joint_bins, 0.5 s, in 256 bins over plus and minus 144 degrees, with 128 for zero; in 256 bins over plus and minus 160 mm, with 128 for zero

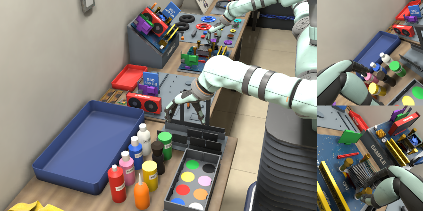R joints 69 104 -73 99 116 -38 3, 523 -463 63, -1 -1 -100, 96 27 -1, 10, tips 12 28 104, 20 51 105, 5 52 106. L joints 69 128 -46 123 -90 66 -173, 423 407 234, -6 0 -100, -100 -1 6, 81, tips 13 10 103, 18 -89 104, 3 -90 105. Torso joints 159. Base. Camera 216 1151 841, 30 -76 -58, -94 -34 -4

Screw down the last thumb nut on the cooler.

136 123 124 137 98 97 212 0 128 128 128 128 128 128 128 128 128 128 128 128 128 128 128 128 255 128 128 128 128 128 128 128 128 128 128 128 128 128
